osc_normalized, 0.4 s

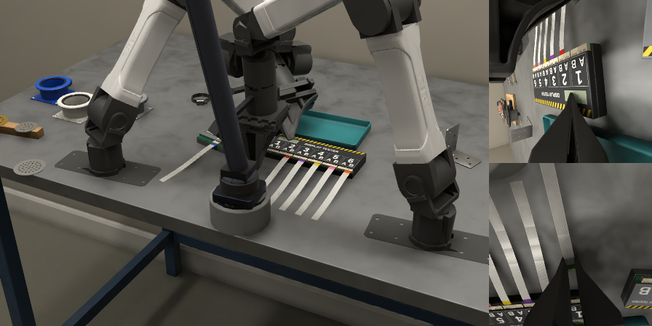R 140 33 23, 6 -3 -100, 5 100 -2, 10. L 256 10 27, -53 -68 -51, 32 40 -86, 0. Camera -841 -388 647, 79 35 -50, 40 -92 -2

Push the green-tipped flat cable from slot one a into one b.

[0.023, -0.016, -0.008, -0.002, -0.028, -0.009, 1.00, 0.000, 0.000, 0.000, 0.000, 0.000, 0.000, 1.00]
